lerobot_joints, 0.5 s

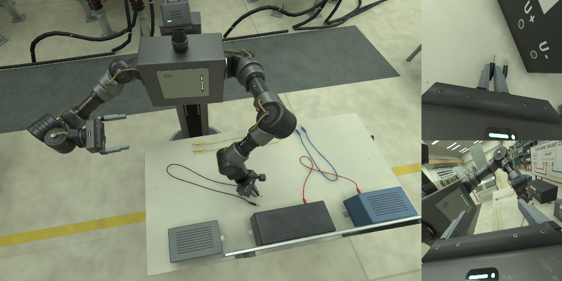R joints 44 52 -3 121 -61 50 -88, 394 -216 1178, -15 99 -7, 98 13 -16, 110. L joints 107 11 -137 101 -72 -9 59, 563 286 846, 26 48 -84, 88 -48 0, 11. Torso joints 677. Base. Camera 819 74 1828, -49 2 -87, 7 100 -1
{"right_j1.pos": 44.3, "right_j2.pos": 52.5, "right_j3.pos": -2.6, "right_j4.pos": 121.3, "right_j5.pos": -60.9, "right_j6.pos": 49.6, "right_j7.pos": -87.7, "right_grip.pos": 100, "left_j1.pos": 106.6, "left_j2.pos": 10.7, "left_j3.pos": -137.1, "left_j4.pos": 101.4, "left_j5.pos": -72.4, "left_j6.pos": -9.4, "left_j7.pos": 58.7, "left_grip.pos": 10, "t1.pos": 676.7, "forward.pos": 0.0, "left.pos": 0.0, "turn_left.pos": 0.0}

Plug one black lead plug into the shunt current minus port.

{"right_j1.pos": 44.2, "right_j2.pos": 52.5, "right_j3.pos": -2.6, "right_j4.pos": 121.4, "right_j5.pos": -60.9, "right_j6.pos": 49.6, "right_j7.pos": -87.8, "right_grip.pos": 100, "left_j1.pos": 111.6, "left_j2.pos": 24.6, "left_j3.pos": -135.5, "left_j4.pos": 113.8, "left_j5.pos": -69.0, "left_j6.pos": -22.3, "left_j7.pos": 37.0, "left_grip.pos": 0, "t1.pos": 677.8, "forward.pos": -0.1, "left.pos": 0.0, "turn_left.pos": 0.0}
